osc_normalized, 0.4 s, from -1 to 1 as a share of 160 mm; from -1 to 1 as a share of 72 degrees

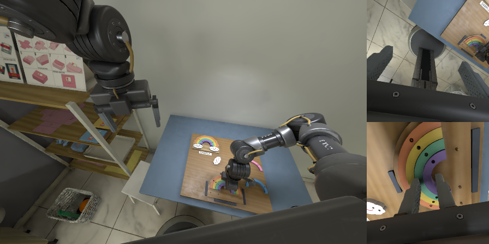R 306 -281 880, 0 0 -100, -93 36 0, 25. L 378 81 1349, 0 0 -100, 0 -100 0, 110. Base. Camera 129 -13 1604, 68 -11 -73, -16 -99 0

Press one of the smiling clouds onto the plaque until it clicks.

[0.394, -0.019, 0.062, 0.001, -0.001, -0.173, -0.41, 0.000, 0.000, 0.000, 0.000, 0.000, 0.000, -1.00, 0.000, 0.000, 0.000]
